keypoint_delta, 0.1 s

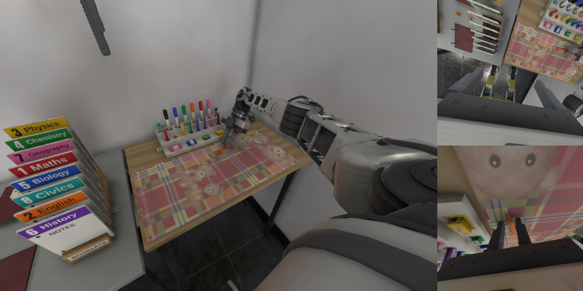R 34 440 540, -37 87 -33, 66 0 -75, 24. L -219 40 241, 0 100 0, 81 0 58, 110. Base. Head -36 40. Camera 459, 0 64 77, 100 0 0

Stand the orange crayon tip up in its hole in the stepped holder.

R500503500500499500500499500 L500500500 B500500500 E500499
